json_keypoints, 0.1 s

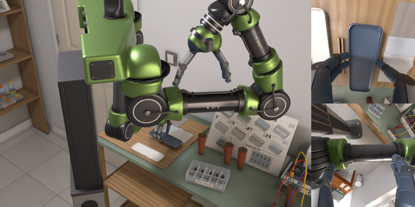R 245 -236 1645, 0 0 -100, 100 0 0, 126, tips 0 -75 146, 12 74 147, -12 74 147. L 303 473 907, -1 0 -100, 76 65 -1, 60, tips 0 38 145, 12 -40 146, -12 -40 147. Base. Camera -67 -1083 2128, 17 83 -54, 98 -21 0
{"right": {"points": [245.4, -236.0, 1764.7, 172.0, -236.0, 1644.9, 318.1, -236.0, 1644.5], "thumb": [0.0, -74.9, 145.6], "index": [11.5, 73.6, 146.7], "middle": [-11.5, 73.6, 146.7]}, "left": {"points": [304.3, 473.1, 1026.9, 333.8, 499.1, 906.7, 272.4, 447.1, 907.2], "thumb": [0.0, 37.9, 144.8], "index": [11.5, -39.6, 146.4], "middle": [-11.5, -39.7, 146.6]}, "base": [0.0, 0.0, 0.000]}

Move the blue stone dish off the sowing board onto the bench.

{"right": {"points": [245.0, -236.2, 1764.7, 171.7, -236.2, 1644.9, 317.8, -236.2, 1644.6]}, "left": {"points": [303.8, 474.7, 1019.4, 329.3, 494.3, 899.2, 279.2, 451.9, 899.6], "thumb": [0.0, 23.0, 142.1], "index": [11.5, -25.2, 144.6], "middle": [-11.5, -26.9, 144.4]}, "base": [0.0, 0.2, 0.000]}
